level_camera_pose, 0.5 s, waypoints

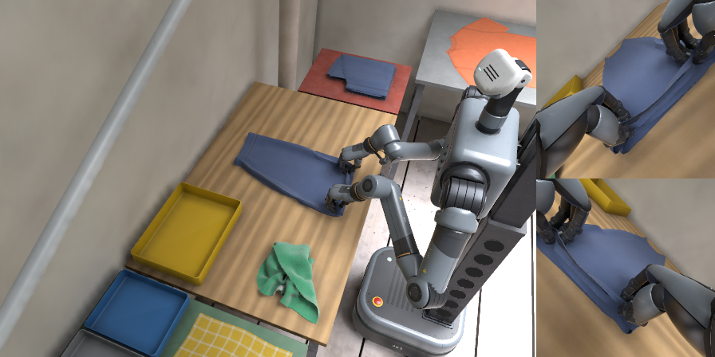R 306 1214 1104, -5 100 2, -99 -5 15, 0, tips 17 39 122, 24 55 124, 6 55 125, -13 50 121. L 248 1214 935, -5 100 2, 86 5 -51, 0, tips 17 -38 123, 24 -55 124, 6 -54 125, -13 -49 121. Base. Camera 1234, 0 75 66, 100 0 0
R576804526495600502401495515000t500500500i500500500m500500500r500500500 L562804484495600502586505449000t500500500i500500500m500500500r500500500 B500500500

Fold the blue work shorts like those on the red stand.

R576800526496600502401495515000t505535481i498481491m500486494r500499500 L561800484496600501586504449000t505463480i498521490m500514493r500501500
